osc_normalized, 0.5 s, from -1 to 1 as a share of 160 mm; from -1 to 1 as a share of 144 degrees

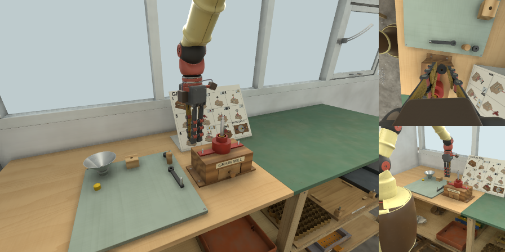R 639 -232 156, -1 0 -100, 98 -18 -1, 27. Base. Camera 231 163 428, 68 -63 -38, -69 -73 -2

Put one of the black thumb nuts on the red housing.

[-0.106, -0.046, -0.106, 0.001, 0.001, 0.029, 1.00, 0.000, 0.000, 0.000]
